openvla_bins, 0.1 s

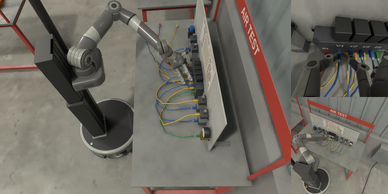R 303 -197 1530, 71 43 56, -6 83 -56, 7, tips 0 -18 175, 30 127 155, 0 12 177, -30 122 159. Base. Camera 1368, -8 -49 -87

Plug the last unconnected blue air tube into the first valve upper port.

128 128 128 128 128 128 0 128 128 128 128 128 128 128 128 128 128 128 128 128 128 128
